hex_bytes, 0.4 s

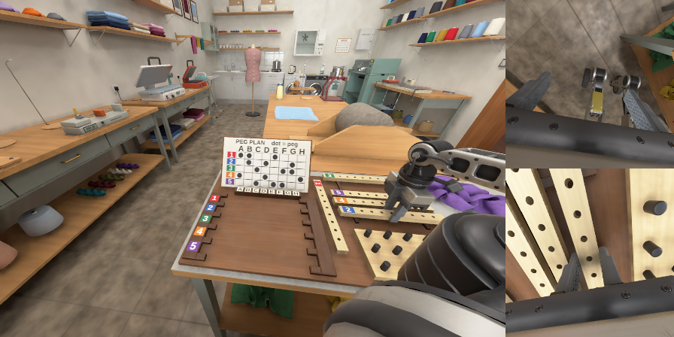R 424 399 358, 0 100 0, -12 0 -99, 28. L -357 253 14, 0 100 0, 81 0 59, 110. Base. Head -36 33. Camera 436, 0 55 84, 100 0 0

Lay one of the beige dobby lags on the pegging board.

5EF821623800800800FFF800800800800800800000800800800800800
